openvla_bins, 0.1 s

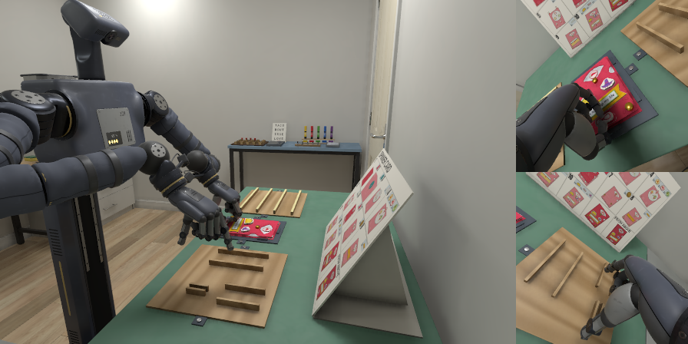R -118 160 682, 1 97 24, 97 5 -24, 72, tips 15 -12 123, 15 105 124, 6 44 74, -10 40 66, -21 39 60. L -99 163 990, 1 97 25, -97 -5 24, 2, tips 17 -35 106, 19 -60 108, 7 -45 63, -10 -43 56, -22 -42 51. Camera 412, -2 -97 -24

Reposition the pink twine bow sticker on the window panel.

128 128 128 128 128 128 191 128 128 128 128 128 128 128 128 128 128 128 128 128 128 128 128 130 128 128 128 128 0 128 128 128 128 128 128 128 128 128 128 128 128 128 128 128
